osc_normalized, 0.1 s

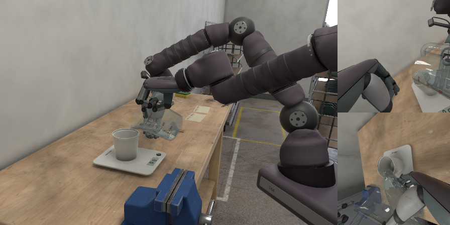R 456 -448 156, 19 98 -11, 44 -19 -88, 114, tips 15 -24 138, 21 110 140, 4 108 141, -13 106 136, -28 104 121. L 539 -346 216, 31 -29 -91, -66 62 -42, 0, tips 22 -47 90, 16 -42 141, 6 -35 80, -9 -32 70, -22 -31 63. Camera 814 348 466, -43 -85 -31, -90 44 3

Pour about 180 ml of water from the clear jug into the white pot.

[0.002, 0.000, 0.003, 0.004, 0.018, 0.000, -0.81, 0.000, 0.000, 0.000, 0.000, 0.000, 0.000, 0.000, 0.000, 0.000, 0.000, 0.000, 0.000, 0.000, 0.000, 0.000, 0.000, 0.000, 0.000, 0.000, 0.000, 0.000, 1.00, 0.000, 0.000, 0.000, 0.000, 0.000, 0.000, 0.000, 0.000, 0.000, 0.000, 0.000, 0.000, 0.000, 0.000, 0.000]
